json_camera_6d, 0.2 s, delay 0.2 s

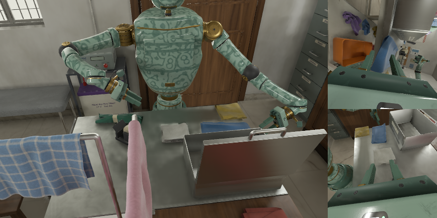R -116 -36 1024, 84 47 28, 3 47 -88, 40. L 493 101 1111, -82 57 -1, -48 -70 -52, 44. Base. Camera 769, -3 -81 -59
{"right": {"position": [-0.116, -0.036, 1.024], "rotation": [0.549, -0.743, -0.383, 0.027, 0.474, -0.880], "gripper": 0.040}, "left": {"position": [0.493, 0.101, 1.111], "rotation": [0.310, 0.421, -0.853, -0.484, -0.702, -0.522], "gripper": 0.044}, "base": [0.000, 0.000, 0.000]}

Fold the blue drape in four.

{"right": {"position": [-0.116, -0.036, 1.024], "rotation": [0.549, -0.743, -0.383, 0.028, 0.474, -0.880], "gripper": 0.040}, "left": {"position": [0.494, 0.109, 1.117], "rotation": [0.327, 0.415, -0.849, -0.474, -0.705, -0.527], "gripper": 0.044}, "base": [0.000, 0.000, 0.000]}
